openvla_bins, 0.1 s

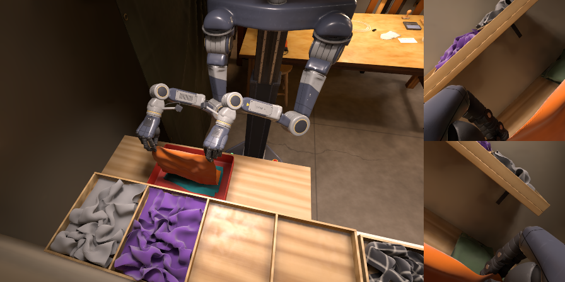R -248 32 901, -4 81 59, -35 54 -77, 0, tips 15 37 124, 24 47 125, 6 48 126, -10 43 56, -22 42 51. L -8 67 845, -8 80 60, 47 -50 73, 0, tips 14 -39 125, 24 -46 124, 6 -47 125, -10 -43 56, -22 -42 51. Base. Camera 1017, -7 -60 -80

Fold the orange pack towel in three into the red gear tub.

127 137 130 130 128 127 0 128 128 128 128 128 128 128 128 128 128 128 128 128 128 128 127 137 130 130 128 127 1 128 128 128 128 128 128 128 128 128 128 128 128 128 128 128 128 128 128
